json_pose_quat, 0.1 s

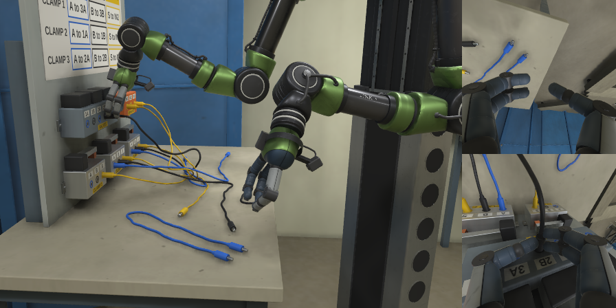R 583 -351 221, 38 22 -90, 27 90 34, 5, tips 0 -9 127, 12 13 131, -12 13 132. L 430 188 132, 37 -13 -92, 34 94 0, 26, tips 0 22 129, 12 -21 131, -12 -21 130. Base. Camera 764 797 405, -41 -88 -25, -91 43 1
{"right": {"position": [0.583, -0.351, 0.221], "rotation": [0.174, 0.165, 0.960, 0.145], "gripper": 0.005, "thumb": [0.000, -0.009, 0.127], "index": [0.012, 0.013, 0.131], "middle": [-0.012, 0.013, 0.132]}, "left": {"position": [0.430, 0.188, 0.132], "rotation": [0.196, 0.170, 0.965, -0.034], "gripper": 0.026, "thumb": [0.000, 0.022, 0.129], "index": [0.012, -0.021, 0.131], "middle": [-0.012, -0.021, 0.130]}, "base": [0.000, 0.000, 0.000]}

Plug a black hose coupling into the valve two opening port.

{"right": {"position": [0.582, -0.350, 0.221], "rotation": [0.173, 0.164, 0.960, 0.145], "gripper": 0.000, "thumb": [0.000, -0.012, 0.127], "index": [0.012, 0.012, 0.129], "middle": [-0.012, 0.012, 0.128]}}
